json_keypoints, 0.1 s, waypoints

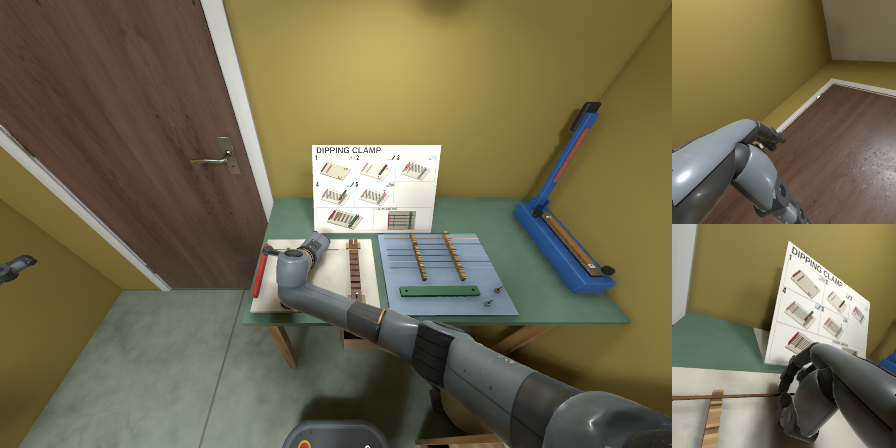R 626 74 24, 36 7 -93, 80 -54 27, 0, tips 17 38 107, 24 52 109, 6 44 66, -13 41 59. L 340 484 393, 99 -10 10, -8 -97 -24, 96, tips 17 13 122, 29 -106 123, 6 -107 125, -18 -107 121. Base. Head 0 46. Camera 156 0 649, 69 0 -73, 0 -100 0
{"right": {"points": [583.1, 66.1, 135.3, 618.4, 79.8, 21.0, 634.3, 69.1, 26.4], "thumb": [16.9, 37.8, 107.4], "index": [24.4, 52.3, 109.2], "middle": [5.6, 43.8, 65.6], "ring": [-13.4, 41.2, 58.6]}, "left": {"points": [221.0, 496.0, 381.0, 335.3, 427.5, 379.1, 344.2, 539.7, 407.1], "thumb": [16.9, 12.7, 122.0], "index": [29.1, -106.0, 123.5], "middle": [5.6, -106.9, 124.6], "ring": [-18.0, -107.0, 121.0]}, "base": [0.0, 0.0, 0.000], "head": [0.001, 0.798]}

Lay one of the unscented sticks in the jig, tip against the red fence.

{"right": {"points": [583.1, 65.5, 136.0, 618.4, 79.3, 21.7, 634.4, 68.5, 27.0], "thumb": [16.9, 33.7, 107.4], "index": [24.9, 57.3, 109.2], "middle": [5.6, 43.8, 66.4], "ring": [-13.3, 40.8, 60.1]}, "left": {"points": [220.6, 496.9, 380.8, 334.0, 427.0, 379.2, 344.2, 539.0, 407.6], "index": [29.1, -105.9, 123.5]}, "base": [-0.9, 0.0, 0.000], "head": [0.005, 0.799]}
